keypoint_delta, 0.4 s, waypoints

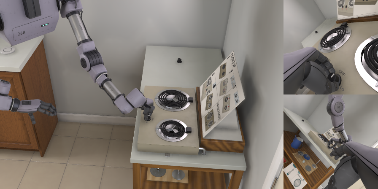R -466 1057 1192, 43 90 5, 87 -42 27, 96, tips 15 -12 123, 26 105 124, 5 106 125, -16 106 122, -40 102 103. L 44 1136 1292, 3 100 1, -39 3 -92, 21, tips 16 -27 125, 22 -62 125, 5 -63 126, -12 -43 55, -28 -41 51. Base. Camera 1219, 1 61 79, 100 -1 0

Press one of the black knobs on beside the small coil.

R500500500t500500500i500500500m500500500r500500500l500500500 L509474515496500497503499503t500503500i500496500m500495500r500500500l500500500 B500500500
